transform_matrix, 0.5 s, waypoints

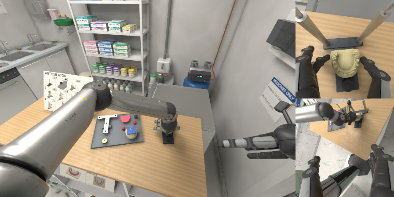R 393 -187 364, 20 64 -74, 42 -74 -52, 126, tips 0 -75 145, 23 74 147, 0 74 147, -23 74 147. L 668 22 51, 56 2 -83, 3 -100 0, 78, tips 0 50 146, 23 -82 143, 0 -45 147, -23 -82 143. Base. Camera 139 19 695, 76 19 -62, 24 -97 0
right matrix: 0.885 0.422 0.199 0.393 0.209 -0.740 0.639 -0.187 0.417 -0.524 -0.743 0.364; gripper: 0.126; thumb: 0.000 -0.075 0.145; index: 0.023 0.074 0.147; middle: 0.000 0.074 0.147; ring: -0.023 0.074 0.147
left matrix: 0.827 0.033 0.562 0.668 0.029 -0.999 0.015 0.022 0.562 0.004 -0.827 0.051; gripper: 0.078; thumb: 0.000 0.050 0.146; index: 0.023 -0.082 0.143; middle: 0.000 -0.045 0.147; ring: -0.023 -0.082 0.143
base: 0.000 0.000 0.000

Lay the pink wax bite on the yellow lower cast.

right matrix: 0.885 0.422 0.198 0.393 0.210 -0.740 0.639 -0.187 0.416 -0.524 -0.743 0.364
left matrix: 0.827 0.033 0.561 0.668 0.029 -0.999 0.016 0.022 0.562 0.003 -0.827 0.068; gripper: 0.079; thumb: 0.000 0.050 0.145; index: 0.023 -0.103 0.129; middle: 0.000 -0.046 0.147; ring: -0.023 -0.103 0.129
